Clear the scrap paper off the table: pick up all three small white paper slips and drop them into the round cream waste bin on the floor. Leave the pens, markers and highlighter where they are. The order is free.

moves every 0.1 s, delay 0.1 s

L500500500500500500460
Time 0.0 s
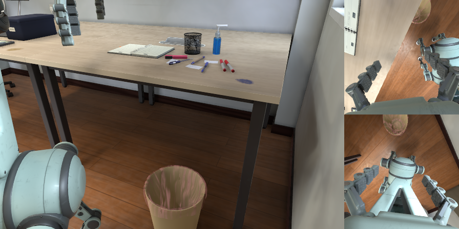C529 R437526396500600500521500402116e456461313 L431524491500600500521500402116e346466493

L499501502499501498460
L498504505498503496460
L498507509497505493500
L498509512496507489460
L498510513495508487460
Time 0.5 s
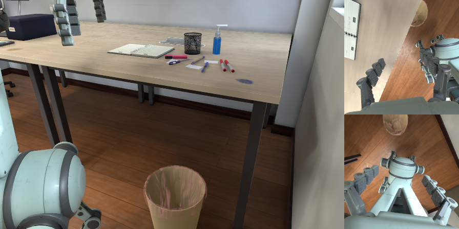C529 R438526396500600500521500402116e456461313 L430526494509600496515495401090e342472496

L500511513496508487460
L502512513497508487463
L503512513497508486500
L506513514497508485500
L510515515497508485500
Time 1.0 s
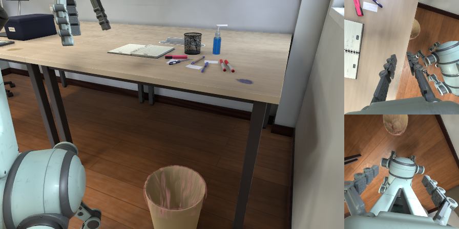C529 R437526396500600500521500402116e456461313 L431532501534593485497485401031e329489499

L517519515498508485500
L526522516499509485500
L534522515499510488500
L541521514499510494500
L544519511500508499500
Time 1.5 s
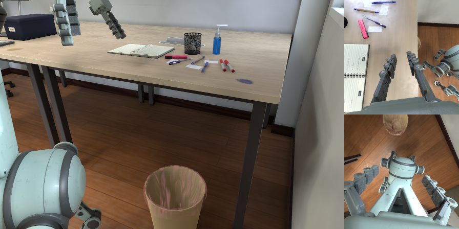C529 R437526396500600500521500402116e456461313 L445543509552581473475485404031e329499502

L544517508501506503500
L541514507502504506500
L538512507502503508500
L537510507504502509500
L537508507507502511500
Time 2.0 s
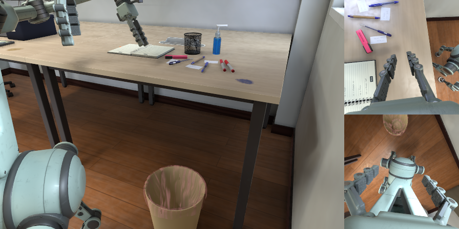C529 R438526396500600500521500402116e456461313 L467551514541586469466483407031e359520513

L538508507509502512500
L539508507510503514500
L537508507511503515500
L534508506512503514500
L528506507512503512500
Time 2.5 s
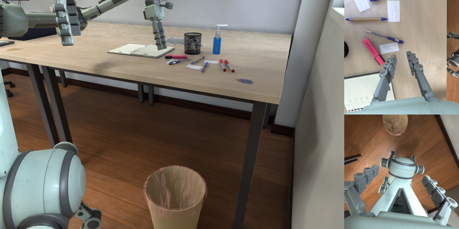C529 R438526396500600500521500402116e456461313 L488556518517597482463490408031e398528507

L522504508512503511500
L516501509510502509500
L510499508508500506500
L505499506505500502500
L501499503503500500500
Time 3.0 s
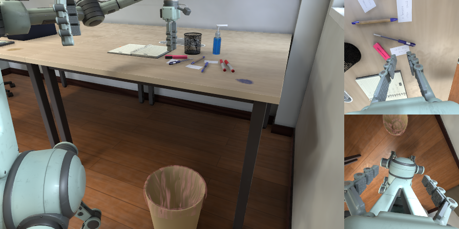C529 R438526396500600500521500402116e456461313 L497557522500600499460499408031e420520495

hold
hold
L500502500
L500509500500499500500
L500516500
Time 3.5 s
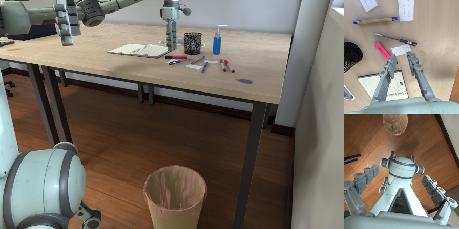C529 R438526396500600500521500402116e456461313 L498558522500600500460500408031e420520495

L500521501
L500522501e495507503
L500520500
L500516500
L500512500
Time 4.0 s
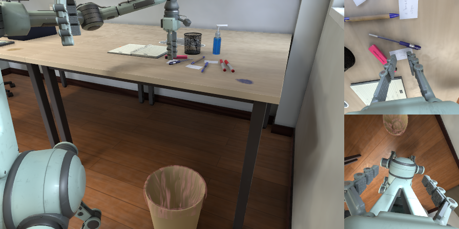C529 R438526396500600500521500402116e456461313 L498569522500600500460500408031e418524496

L500507500
L500503500
hold
hold
L500503500500499500490
L500505500500499500490
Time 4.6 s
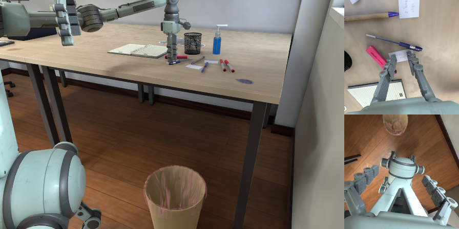C529 R437526396500600500521500402116e456461313 L498571522500600500460500408031e418526496

L500505500500500501490
hold
L500505500500500500490
L499505501500500500490
L499505501500500500490
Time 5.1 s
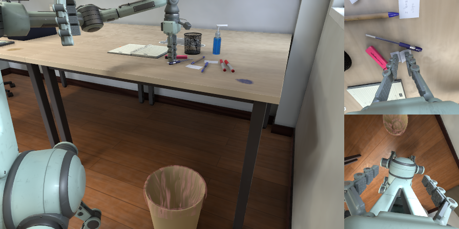C529 R437526396500600500521500402116e456461313 L498571522500600500461500408019e418526496

L500504501500500500493
L500504500500500501495
hold
hold
hold
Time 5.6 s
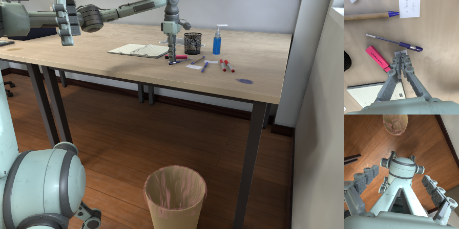C529 R437526396500600500521500402116e456461313 L498571522500600500461500408002e418526496

L500498500
L499490500
L500478500
L500469500
L500471499
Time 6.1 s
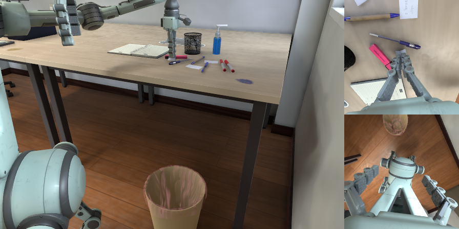C529 R438526396500600500521500402116e456461313 L498565522500600500461500408002e419524496

L500477500
L500487500
hold
hold
hold
L502501492499499499500
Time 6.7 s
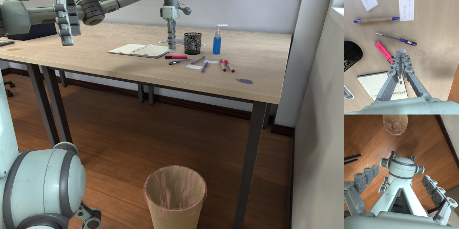C529 R438526396500600500521500402116e456461313 L497557522500600500461500408002e420519495

L504501482498498497500
L506501470498497496500
L506501460497497495500
L505500452496496495500e490512506
L504499448495495495500
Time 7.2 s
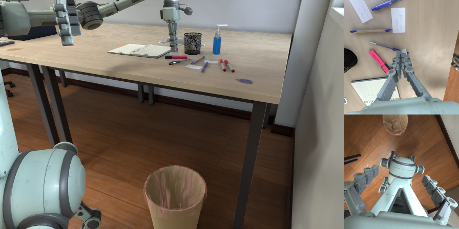C529 R438526396500600500521500402116e456461313 L500557510506600497464500407002e417524497

L502499446495495495500
L501498445495495495500
L499498446495495496500
L498499446495494497500
L497500446496494498500
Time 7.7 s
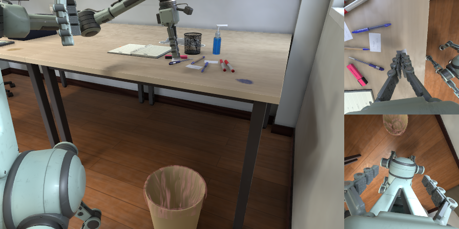C529 R438526396500600500521500402116e456461313 L501556481516598491473496404002e414531498

L497501446497494498500
L497504446499493499500e510500493
L498508448500493500500e513494492
L501514450502492501500
L505522453505491502500
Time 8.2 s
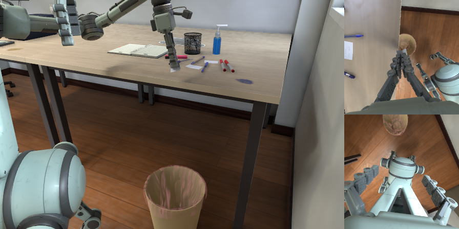C529 R437526396500600500521500402116e456461313 L499558452520598491485494401002e419533494

L509530459508491504500
L512537467510491505500e529498471
L514543476511491506500e527497470
L514546483511492506500e525504467
L512550489511493505500
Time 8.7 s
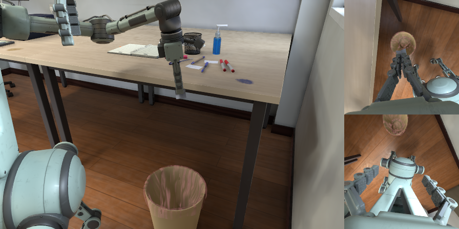C529 R437526396500600500521500402116e456461313 L504576431512599510503510401002e434535479

L511552494510494504500
L508553497509495504500
L505553499508495504500
L502553502506495503500
L500554504505496501500
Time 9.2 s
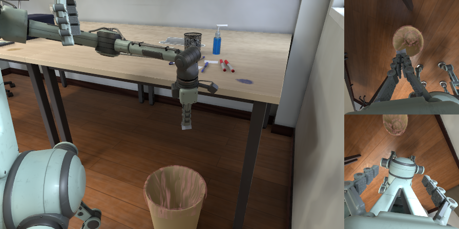C529 R438526396500600500521500402116e456461313 L509604427500596529512529405002e442544462

L498554505504497501500e498519485
L496554506504497500500
L493553507503497499500
L491553508502498499500
L490552508501498499500
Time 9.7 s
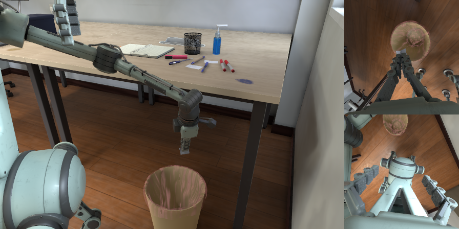C529 R438526396500600500521500402116e456461313 L508633430496593537518537409002e441555452

L488551508501498498500
L487550508500498497500
L486549509499498497500
L487543508499498497500
L488535506499499497500
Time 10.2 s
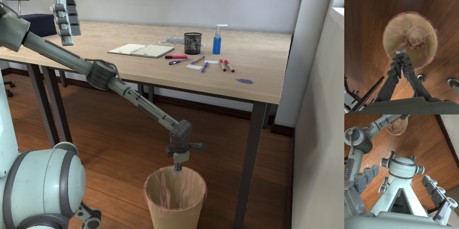C529 R438526396500600500521500402116e456461313 L501661434497593538523537410002e435568447

L491525504499499497500
L493517503
L497508501500500499500
hold
hold
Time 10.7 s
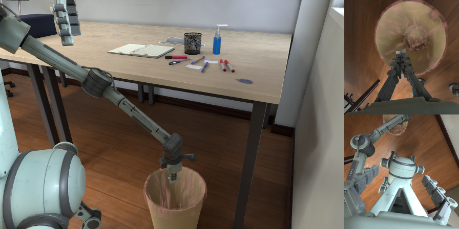C529 R438526396500600500521500402116e456461313 L497674436500593537526536410002e431573446

L500500501
hold
hold
L500500500500500500532
hold
hold
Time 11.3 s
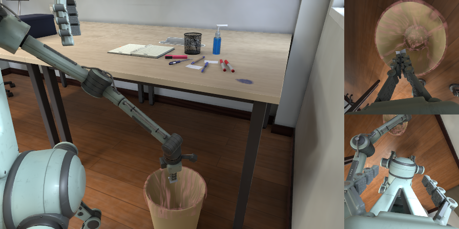C529 R438526396500600500521500402116e456461313 L497674437500593537526536410002e431573446

hold
hold
hold
hold
hold
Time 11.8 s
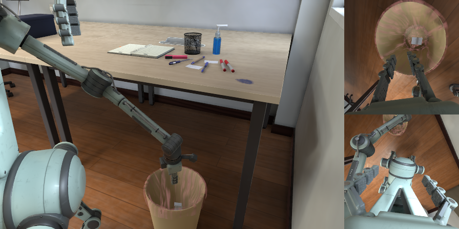C529 R438526396500600500521500402116e456461313 L497674437500593537526536410034e431573446

hold
hold
hold
L503492498500500500496
L507482496500499500500
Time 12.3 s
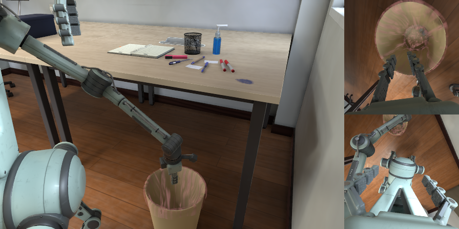C529 R438526396500600500521500402116e456461313 L497673436500593537526536410034e431573446

L513470494
L515462493499498501500e512483505
L517456492499498501500e514479506
L517452491499498500500e513479506
L516450491498498500500
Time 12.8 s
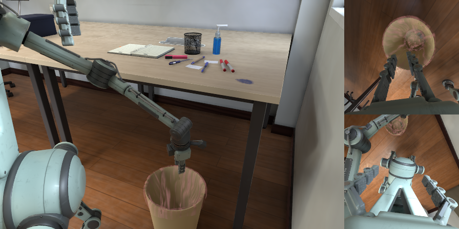C529 R438527396500600500521500402116e456461313 L505654433499593536528534411030e436566449

L515449491498498499500
L513449492498498498500
L512449493497497498500
L511448493496497497500
L509448493496498496500e505478514
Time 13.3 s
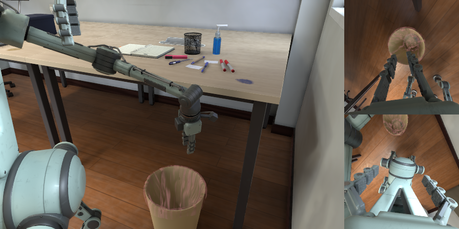C529 R438527396500600500521500402116e456461313 L512625428501595531533529410030e440555454

L506448495496498495500
L504447496495498495500
L501447498494498494500
L500447500494498492500
L497448502493498491500e492484524
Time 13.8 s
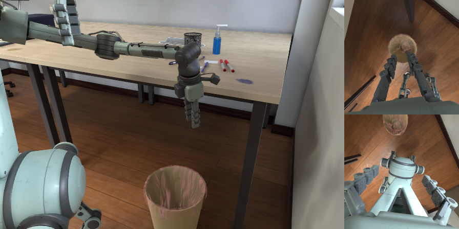C529 R438526396500600500521500402116e456461313 L514596426511597522539516409030e441545463

L495448506493498491500e490483526
L494449512493497490500
L494451518493496490500
L496457527494495491500
L499463535495494493500
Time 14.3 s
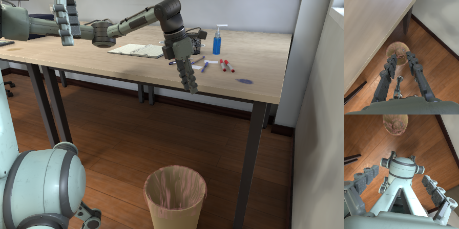C529 R438527396500600500521500402116e456461313 L511568432529595510545496411030e434538478

L503472543497492496500
L506480548499490498500
L509488551500489500500
L510493553501488501500e494488509
L510497553502488502500
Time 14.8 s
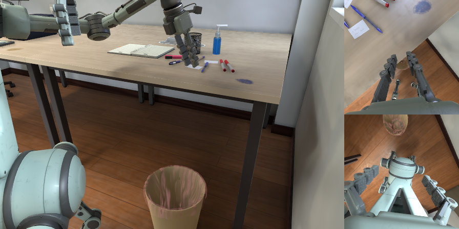C529 R438526396500600500521500402116e456461313 L514556457532594512560490420030e426533488

L510500553502487503500
L509502553503487503500
L507504551504487503500
L504504545504488502500
L503504537504490501500
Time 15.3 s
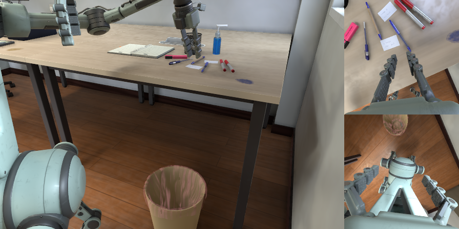C529 R438526396500600500521500402116e456461313 L519556486523595523577497437030e426528489

L502503527503493501500
L501502518502495501500
L500500508
L500500502
L500500500501500499500
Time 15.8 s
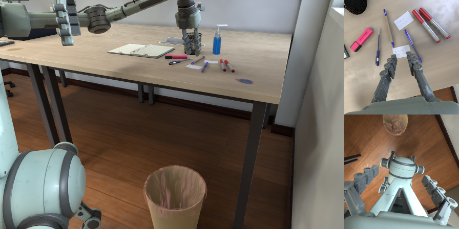C529 R438526396500600500521500402116e456461313 L519557497518594528583500445030e427526488

hold
hold
L501508502
L503516505e498503501
L504521507
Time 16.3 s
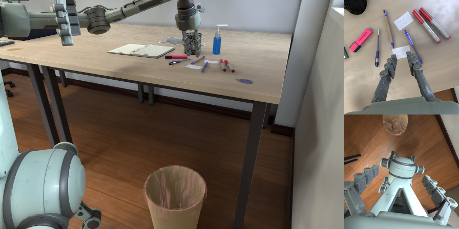C529 R437526396500600500521500402116e456461313 L519559497519594529583500445030e427527488

L504521507500499500500
L503520506
L502516505
L502511503
L501507501
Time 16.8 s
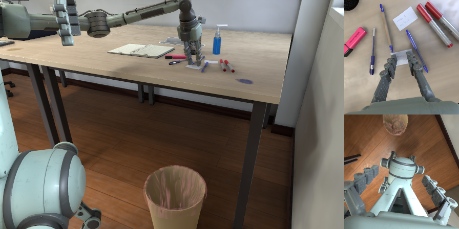C529 R438526396500600500521500402116e456461313 L521570501519594529584500446030e427530488

L501503500
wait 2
L500504500500500500490
L500505500500500500490
L500505500500500501490
hold
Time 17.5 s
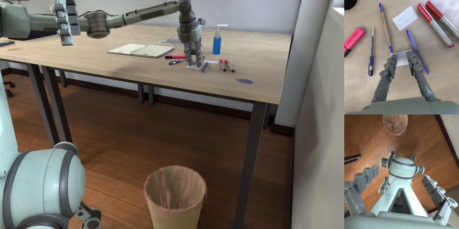C529 R437526396500600500521500402116e456461313 L521570501519594529584499446030e426531488

L500505501500500501490
L499505501500500501490
L499505501500500501490
L500505501500500501490
hold
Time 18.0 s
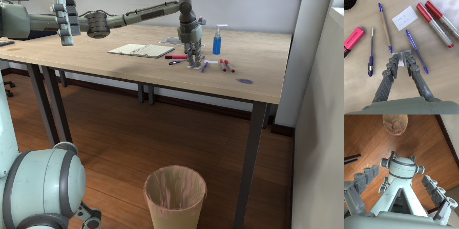C529 R437526396500600500521500402116e456461313 L522570501519594528584500445019e427531488

L499504501500500500492
L499504501500500500495
hold
hold
hold
